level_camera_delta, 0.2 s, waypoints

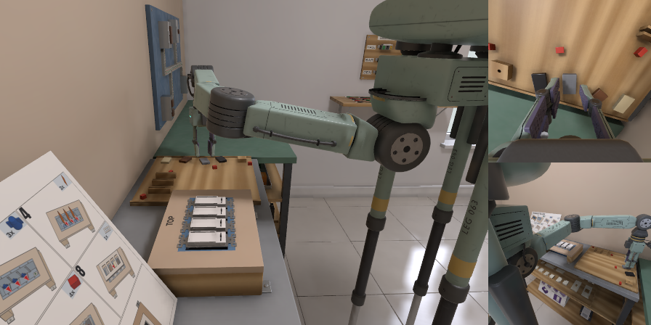R -129 351 996, 0 100 0, -93 0 -37, 35. Base. Camera 405, 1 37 93, 100 -2 0

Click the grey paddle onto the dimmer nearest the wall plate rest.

R501517499 B500500500
